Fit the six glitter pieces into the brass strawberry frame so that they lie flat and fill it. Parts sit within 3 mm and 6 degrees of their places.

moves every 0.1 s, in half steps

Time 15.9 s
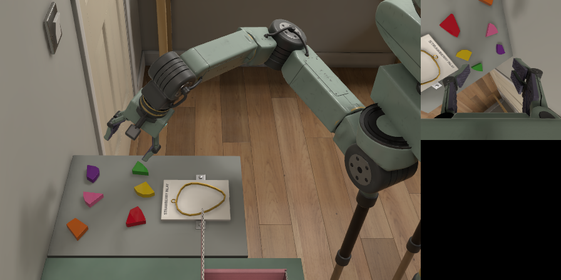C543 R461699456463592515415460535079e546665507

R511602567484494442500e485558505
R512604559484494450500
R508598549483494456500e485544499
R505570534488496472500e493512497
R504540520493498485500e495498497
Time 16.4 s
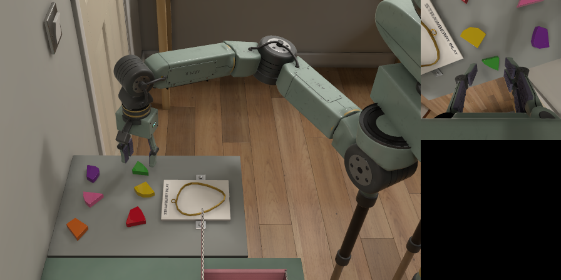C543 R462721468497600501406497533056e543676508

R502514508499500494500e502496500
hold
hold
R500500500
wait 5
R500510500
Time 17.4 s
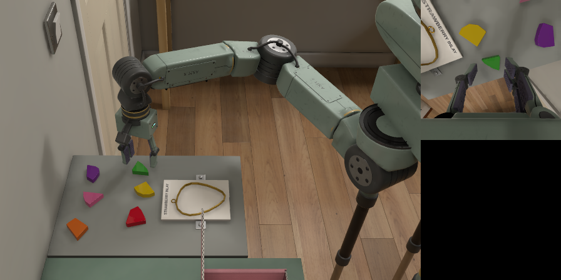C543 R463723469500600500406500533056e543676508

R500520500
R500528500
R500526498
R502520498
R500512500500500500483
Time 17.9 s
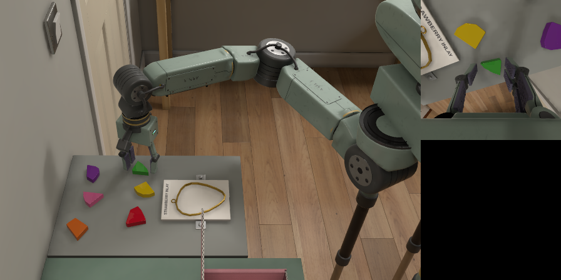C543 R463729468500600500406500533056e543678508

R500506500
R500502500
hold
hold
hold
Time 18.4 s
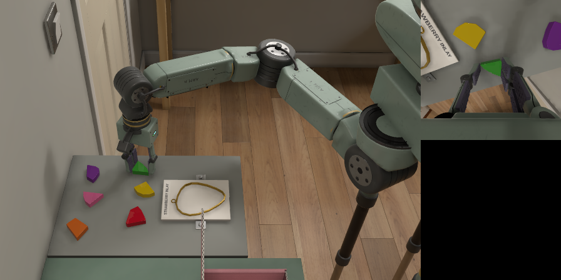C543 R463730469500600500406500533042e543679508

R500498500500500500494
R500492500
R502482500500496500500
R507468495500482500500
R516458489500464500500
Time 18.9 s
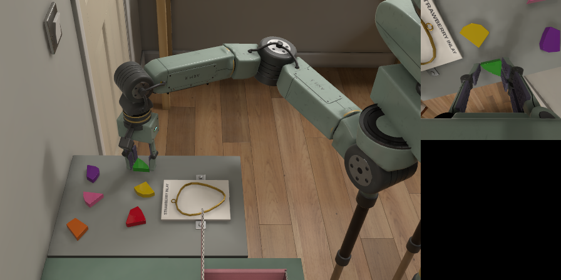C543 R464725468500600500403500526042e544677508

R529468480500436500500
R541482471500408500500
R550496466500394498500
R550498466500390498500e523484512
R550500466500388498500e520484510
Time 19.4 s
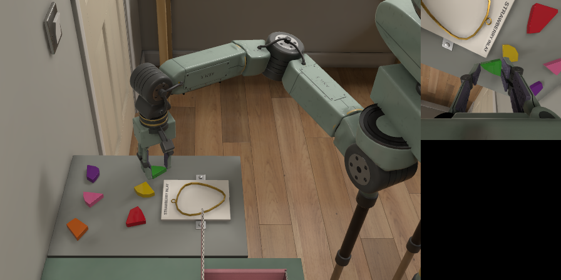C543 R475721460500600500416500445042e548675511

R550500466500388498500
R550504464500388498500
R548506466500390500500e514500507
R548510466500392500500e518490509
R545512471500404498500e514496507
